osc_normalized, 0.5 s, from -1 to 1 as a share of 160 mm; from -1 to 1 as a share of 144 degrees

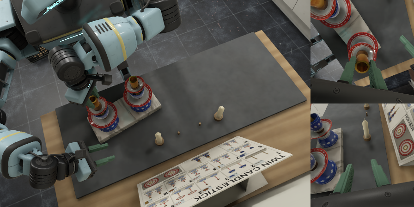R 613 -62 131, -13 75 -65, 98 17 0, 39. L 460 -39 225, 0 1 -100, 77 -64 0, 28. Base. Camera 886 70 916, -43 9 -90, 37 92 -8

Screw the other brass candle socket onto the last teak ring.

[0.000, 0.000, 0.000, 0.000, 0.000, 0.000, 0.30, -0.003, -0.003, -0.063, -0.001, -0.001, -0.083, 1.00, 0.000, 0.000, 0.000]
